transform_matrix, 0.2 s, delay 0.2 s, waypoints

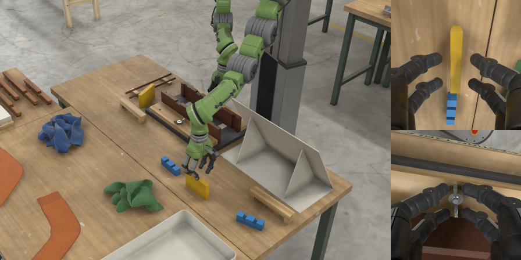R 231 61 61, 14 4 -99, -44 90 -3, 14, tips 18 -15 147, 18 15 146, -18 15 147, -18 -15 147. L 547 504 109, 0 0 -100, 96 28 0, 33, tips 19 25 146, 18 -25 147, -18 -25 146, -18 25 147. Base. Camera 1128 1674 1273, -35 -72 -60, -90 43 1
right matrix: -0.888 -0.440 0.136 0.231 -0.439 0.898 0.038 0.061 -0.139 -0.026 -0.990 0.061; gripper: 0.014; thumb: 0.018 -0.015 0.147; index: 0.018 0.015 0.146; middle: -0.018 0.015 0.147; ring: -0.018 -0.015 0.147
left matrix: -0.283 0.959 -0.003 0.547 0.959 0.283 0.003 0.504 0.003 -0.002 -1.000 0.109; gripper: 0.033; thumb: 0.019 0.025 0.146; index: 0.018 -0.025 0.147; middle: -0.018 -0.025 0.146; ring: -0.018 0.025 0.147
base: 0.000 0.000 0.000

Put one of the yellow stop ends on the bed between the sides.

right matrix: -0.908 -0.396 0.137 0.231 -0.394 0.918 0.040 0.061 -0.141 -0.018 -0.990 0.061; gripper: 0.004; thumb: 0.018 -0.009 0.147; index: 0.018 0.011 0.147; middle: -0.018 0.009 0.147; ring: -0.018 -0.009 0.147
left matrix: -0.283 0.959 -0.003 0.547 0.959 0.283 0.003 0.505 0.003 -0.002 -1.000 0.109; ring: -0.018 0.025 0.146
base: 0.000 0.000 -0.001
